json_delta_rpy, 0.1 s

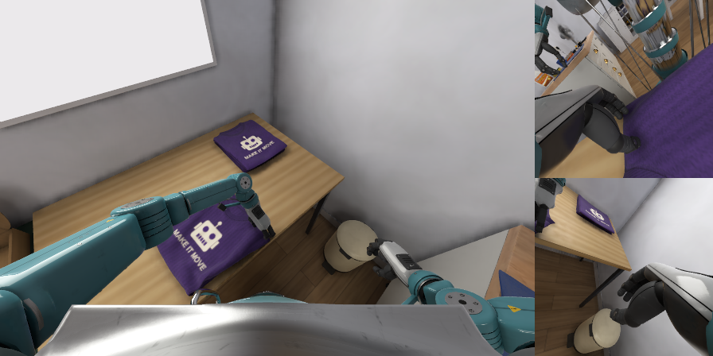R 241 -306 143, 14 0 -99, 99 0 14, 26, tips 15 26 124, 21 68 125, 4 67 125. L 380 27 20, 0 0 -100, 68 73 0, 48, tips 15 -15 124, 21 -78 125, 4 -78 125. Base. Head 0 52. Camera 115 0 688, 62 0 -79, 0 -100 0

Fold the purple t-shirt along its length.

{"left": {"position": {"x": 0.1, "y": -0.2, "z": -1.5}, "grip": 0.51}}
